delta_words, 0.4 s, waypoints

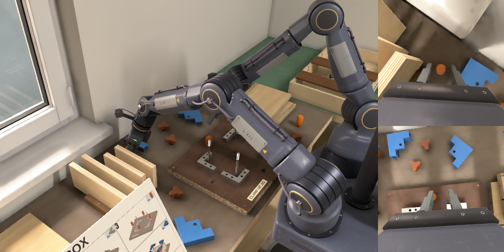R 93 797 1111, -33 90 26, 62 0 79, 37. L -218 877 1021, -43 90 5, 12 0 99, 47. Base. Camera 908, 0 60 80, 100 -1 0

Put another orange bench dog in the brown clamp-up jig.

R right 32 away 83 tipnear 1 cw 3 tipright 2 open 10 L down 1 tipaway 0 close 36 B500500500
